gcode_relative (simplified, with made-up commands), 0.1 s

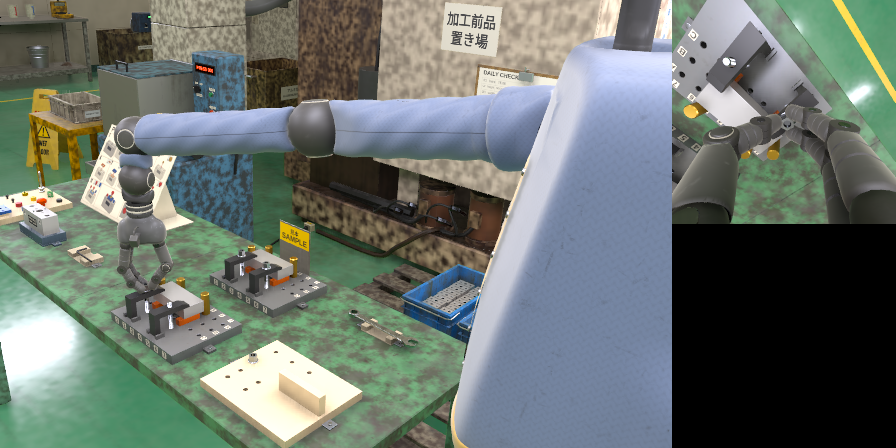R 1025 -293 87, -1 0 -100, 90 43 -1, 3, tips 0 -14 176, 15 11 178, -15 13 178. Base. Camera 49 773 825, 38 -84 -38, -90 -42 4

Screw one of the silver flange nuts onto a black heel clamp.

G91 G1 X0.0 Y1.0 Z-0.1 A-0.1 B-0.2 C-10.7 S0.0
